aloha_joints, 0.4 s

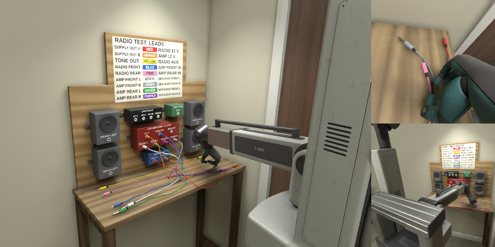R joints 3 82 153 -27 -76 119, 726 -115 884, 36 13 -93, -31 -92 -25, 6, tips 17 30 104, 18 66 105, 6 36 87, -8 32 78, -18 32 71. Torso joints 679. Base. Camera -273 644 1419, 83 -50 -24, -51 -86 2
[0.053, 1.435, 0.153, -0.474, -1.330, 2.073, 0.07, 0.017, 0.030, 0.104, 0.018, 0.066, 0.105, 0.006, 0.036, 0.087, -0.008, 0.032, 0.078, -0.018, 0.032, 0.071, 0.679, 0.000, 0.000, 0.000]

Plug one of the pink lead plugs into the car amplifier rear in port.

[0.023, 1.423, 0.174, -0.631, -1.454, 2.376, 0.07, 0.017, 0.030, 0.105, 0.017, 0.065, 0.105, 0.006, 0.036, 0.087, -0.008, 0.032, 0.078, -0.018, 0.033, 0.071, 0.679, 0.000, 0.000, 0.000]
